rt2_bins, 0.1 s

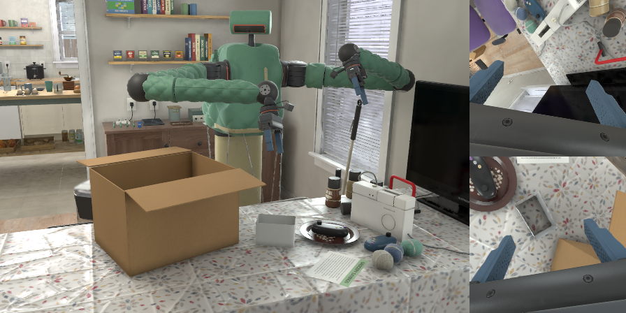R 851 -196 341, 41 2 -91, 68 -68 29, 91. L 701 247 493, 57 0 -82, -59 69 -42, 110. Camera 2283 -823 709, -92 30 -25, 31 95 0

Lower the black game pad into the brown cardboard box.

0 131 143 118 131 131 129 43 128 129 128 128 128 128 0
